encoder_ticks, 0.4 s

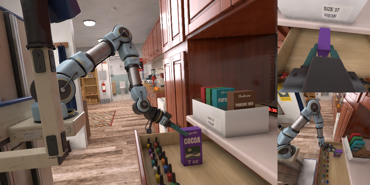R joints 44 53 -27 135 10 -51 28, 289 -643 876, 1 -80 -60, -100 -1 0, 41. Torso joints 722. Camera -408 -394 1171, 99 -7 -12, -8 -99 -8
2543,2648,1741,3590,2166,1472,2364,41,722

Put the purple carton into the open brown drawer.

2547,2647,1743,3587,2160,1484,2365,48,721
